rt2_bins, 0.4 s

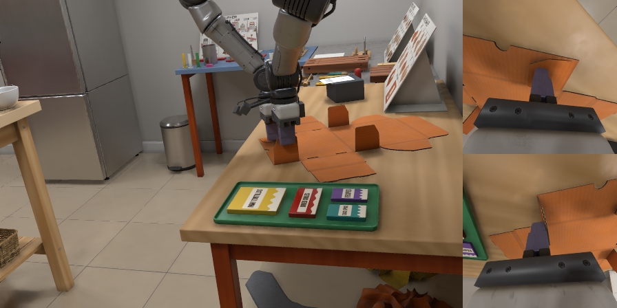R -154 -76 69, 1 2 -100, 25 97 2, 0. L -110 99 22, -2 -10 -99, 25 96 -11, 0. Base. Camera -660 -1096 469, 30 89 -35, 92 -36 -12

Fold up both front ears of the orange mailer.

0 136 159 102 141 125 128 255 128 128 128 128 128 128 254 128 128 128
